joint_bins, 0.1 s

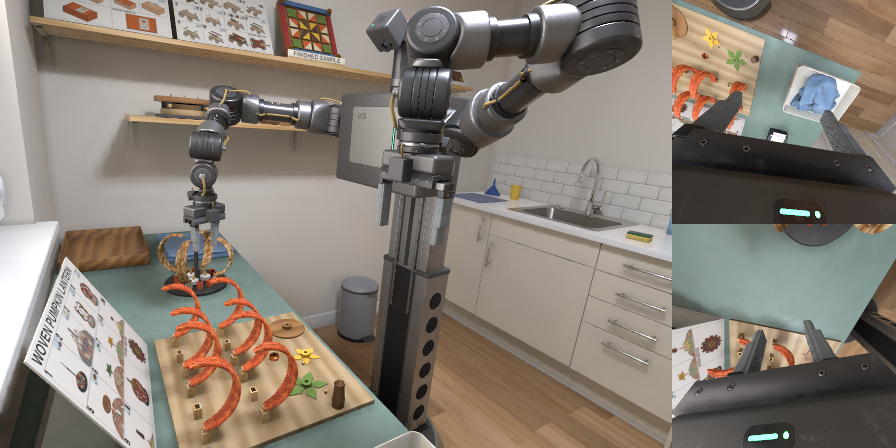R joints 96 25 -123 92 -59 5 46, 549 -233 227, 0 0 -100, -94 -35 0, 53. L joints 138 57 -133 117 -79 21 143, 431 430 442, 0 0 -100, 0 100 0, 110. Torso joints 879. Base. Camera 895 840 598, -59 -77 -25, -80 59 7

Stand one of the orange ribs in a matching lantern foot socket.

133 112 121 130 135 130 105 123 129 128 128 127 127 129 127 255 126 128 128 128
